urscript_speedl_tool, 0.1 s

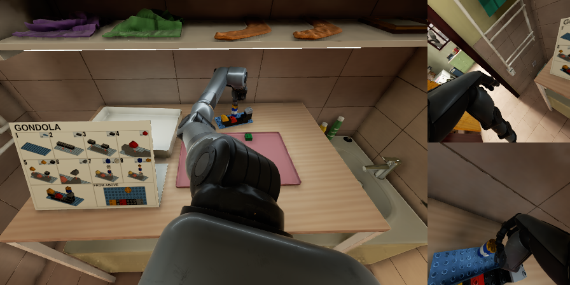R 118 508 802, -1 100 0, 36 0 93, 0, tips 16 40 107, 24 51 108, 6 44 68, -13 41 60. L -507 246 -32, 0 100 0, 96 0 -27, 96, tips 17 13 122, 29 -106 123, 6 -107 125, -18 -107 121. Base. Head -75 45. Camera 594, 0 70 71, 100 0 0

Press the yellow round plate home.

speedl(in_tool([-0.007, -0.033, -0.014, 0.00, 0.00, 0.00]), a=5) # right
rq_move(242) # right
set_thumb([-0.005, -0.095, 0.040]) # right
set_index([0.010, 0.121, 0.045]) # right
set_middle([0.000, 0.000, 0.027]) # right
set_ring([0.000, -0.007, 0.018]) # right
speedl(in_tool([0.000, 0.000, 0.000, 0.00, 0.00, 0.00]), a=5) # left
rq_move(0) # left
set_thumb([0.000, 0.000, 0.000]) # left
set_index([0.000, 0.000, 0.000]) # left
set_middle([0.000, 0.000, 0.000]) # left
set_ring([0.000, 0.000, 0.000]) # left
set_base([0.000, 0.000, 0.00])
set_head([0.00, 0.00])
